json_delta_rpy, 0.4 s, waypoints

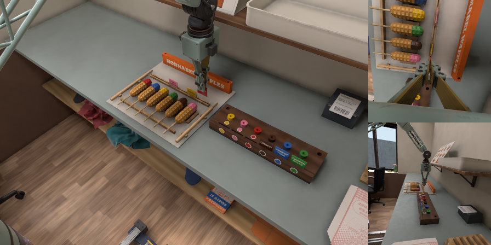R 932 -28 885, 1 0 -100, 100 0 1, 1. Camera 252 -576 1622, 48 47 -74, 65 -76 -7

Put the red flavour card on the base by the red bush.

{"arm": {"position": {"x": -36.7, "y": -139.1, "z": 29.5}, "rotation": {"roll": 0.1, "pitch": 0.4, "yaw": 0.0}, "grip": 0.00}}
